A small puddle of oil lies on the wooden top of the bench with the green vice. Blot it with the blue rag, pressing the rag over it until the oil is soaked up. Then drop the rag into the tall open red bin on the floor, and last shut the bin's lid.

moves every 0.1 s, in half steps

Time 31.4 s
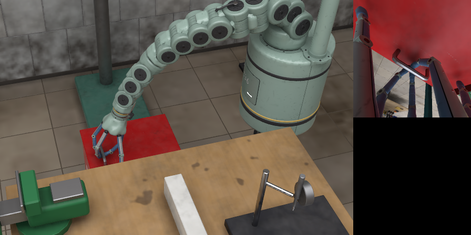C543 R444875601465593488503488401174t500358669i503499689m576605676r496506690l493498690e502759612

Rt500503502i496501499
Rt500501501i497501499
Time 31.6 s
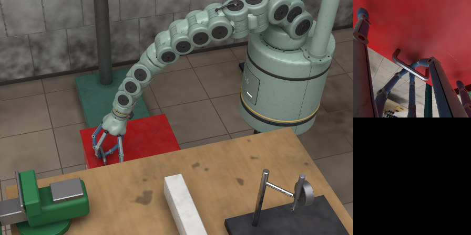C543 R444875601465593488502488401172t500360670i503499689m576605676r496506690l493498690e502759612

Rt500499500i497501499
hold
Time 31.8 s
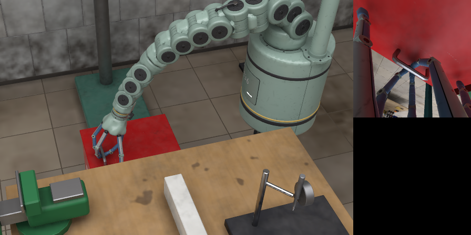C543 R444875601465593488502488401173t500359670i503499689m576605676r496506690l493498690e502759612

Rt500502501i511496502r494508500l490497500
Rt500503502r495507500l492497500
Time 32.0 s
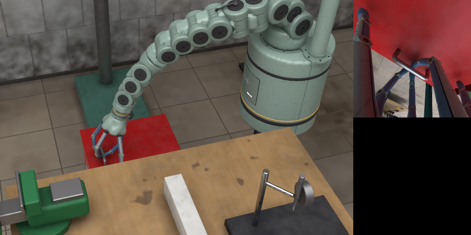C543 R444875601465593488503488401174t500361671i508498690m576605676r493509690l489497690e502759612

Rt500501501i512496502r494508500l490497500
Rt500497498i506498501r493510501l489496501
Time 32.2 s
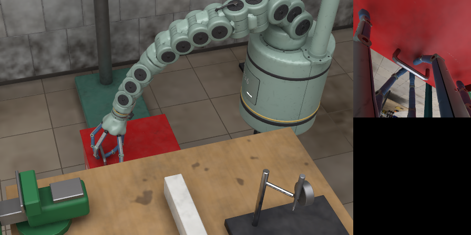C543 R444875601465593488503488401178t500361671i515495691m576605676r490514690l484495690e502759612

Rt500498498r493510501l488496501
Rt500502501r494509501l490497501
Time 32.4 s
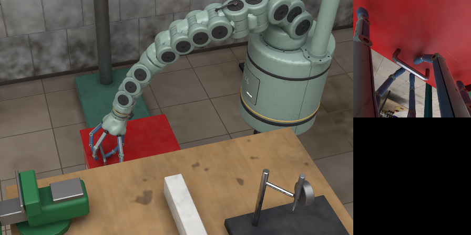C543 R444875601465593488503488401182t500359670i516495691m576605676r485521691l475492691e502759612

Rt500502501i501500500
Rt500499499
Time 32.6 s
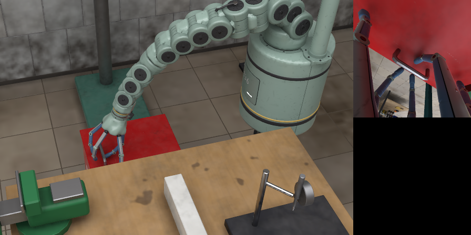C543 R444875601465593488503488401182t500361671i517495691m576605676r483524691l472491691e502759612

hold
Rt500498499
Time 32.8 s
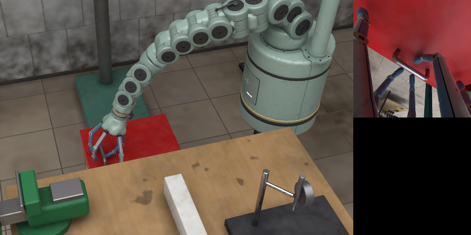C543 R444875601465593488503488401182t500359669i517494691m576605676r483524691l472491691e502759612

hold
Rt500501501
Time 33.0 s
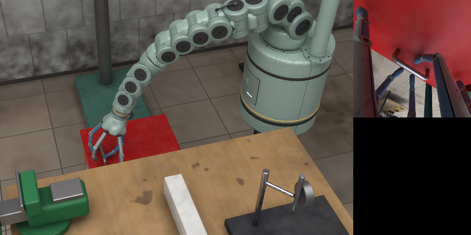C543 R444875601465593488503488401182t500359669i517494691m576605676r483524691l472491691e502759612

Rt500503502
hold
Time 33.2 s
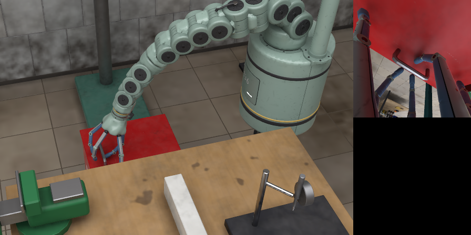C543 R444875601465593488503488401182t500361671i517494691m576605676r483524691l472491691e502759612

R506488502t500501500
R518462506t500499499
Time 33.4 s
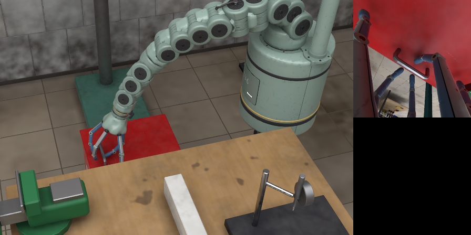C543 R444873601464592488503488401182t500362671i517494691m576605676r483524691l472491691e501757612

R534436509
R542414515502500500500t500499500
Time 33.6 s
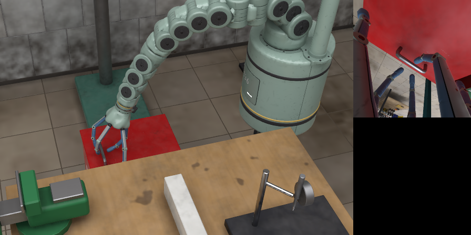C543 R448865602463592488502488401182t500360670i517494691m576605676r482524691l472491691e501749614

R550404517t500499500
R556402517
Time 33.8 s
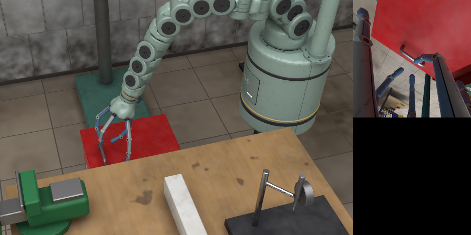C543 R452854604463592488503488401182t500360670i517494691m576605676r482524691l472491691e502737617

R556418513t500501501
R538436517t500502501
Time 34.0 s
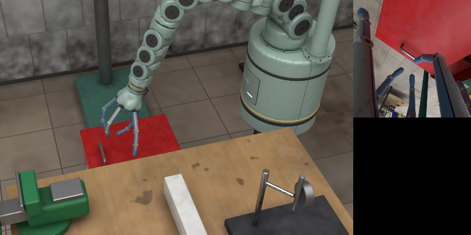C543 R458846605462592488503488401182t500360671i517494691m576605676r482524691l472491691e505727621

R524460514t500502501
hold
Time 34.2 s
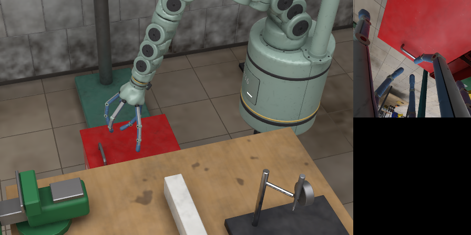C543 R460842606463592488503489401182t500362671i517494691m576605676r482524691l472491691e506721623

R502498504t500499499
Rt500498499
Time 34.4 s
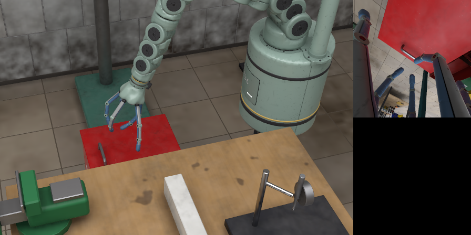C543 R460842606464592489503489401182t500361671i517494691m576605676r482524691l472491691e506720623

hold
hold
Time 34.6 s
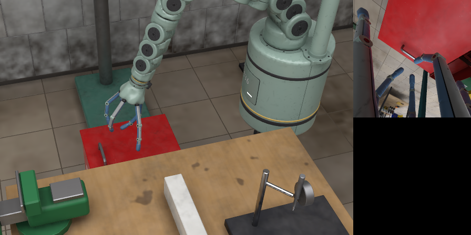C543 R460842606464593489503489401182t500360670i517494691m576605676r482524691l472491691e505720622

Rt500502501
hold
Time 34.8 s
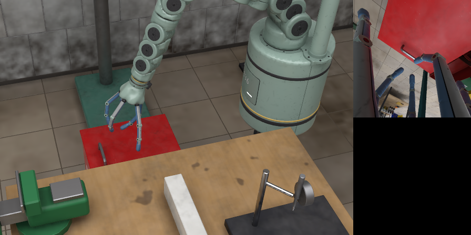C543 R460842606464593489503489401182t500361671i517494691m576605676r482524691l472491691e505720622

R500500498
Rt500499499
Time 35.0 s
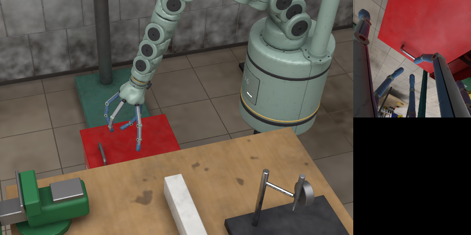C543 R460842606464593489503489401182t500362671i517494691m576605676r482524691l472491691e505720622

Rt500498499
hold
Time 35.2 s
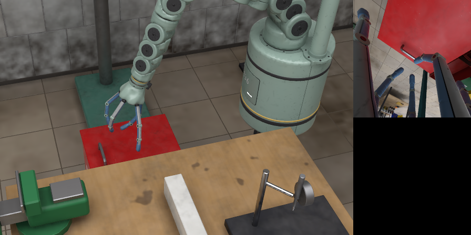C543 R460842606464593489503489401182t500360670i517494691m576605676r482524691l472491691e505720622

hold
Rt500502501
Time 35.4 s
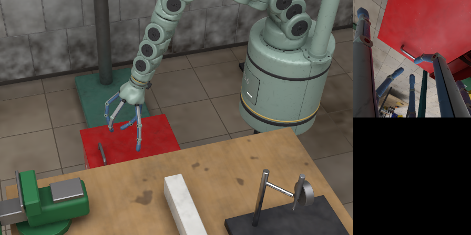C543 R460842606464593489503489401182t500360670i517494691m576605676r482524691l472491691e505720622

hold
hold
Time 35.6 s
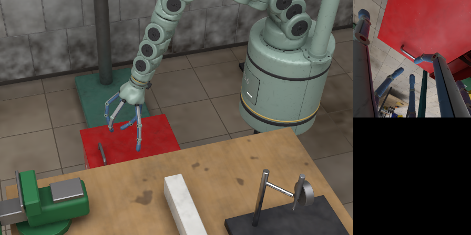C543 R460842606464593489503489401182t500362671i517494691m576605676r482524691l472491691e505720622

Rt500499499
Rt500498499
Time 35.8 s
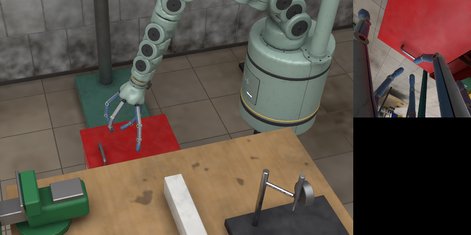C543 R460842606464593489503489401182t500361671i517494691m576605676r482524691l472491691e505720622

hold
hold
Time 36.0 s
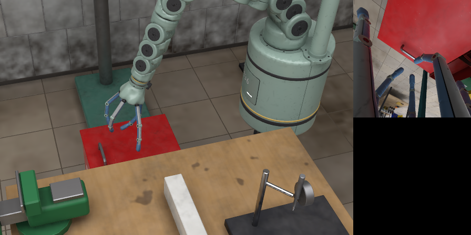C543 R460842606464593489503489401182t500360670i517494691m576605676r482524691l472491691e505720622

Rt500501501
Rt500502501
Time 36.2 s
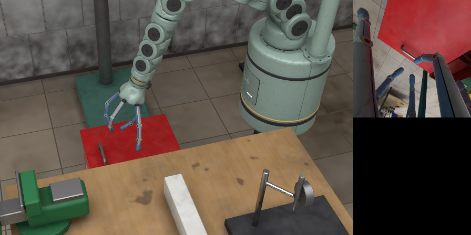C543 R460842606464593489503489401182t500360671i517494691m576605676r482524691l472491691e505720622

hold
hold
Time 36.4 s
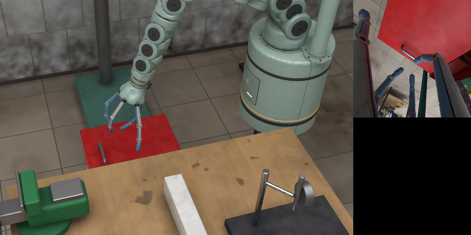C543 R460842606464593489503489401182t500362671i517494691m576605676r482524691l472491691e505720622

hold
Rt500498499
hold
hold
Rt500502501
hold
hold
Rt500499499
Rt500498499
hold
hold
Rt500501501
hold
Rt500502501
hold
hold
Rt500499499
Rt500498499
hold
hold
Rt500502501
hold
Rt500501500
Rt500499499
Rt500498499
Rt500499500
hold
hold
Rt500501501
hold
hold
Rt500501500
hold
Rt500500499
Rt500498499
hold
hold
Rt500502501
hold
Rt500501500
Rt500498499
hold
hold
Rt500502501
hold
Rt500501500
Rt500499499
Rt500498499
hold
hold
hold
Rt500501500
hold
hold
Rt500499500
Rt500500501
Rt500500501
Rt500502501
Rt500502501
hold
Rt500499499
Rt500497498
hold
hold
Rt500501500
hold
hold
Rt500500501
Rt500501502
Rt500500501
Rt500501501
hold
Rt500499499
hold
hold
Rt500499499
hold
Rt500499499
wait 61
done
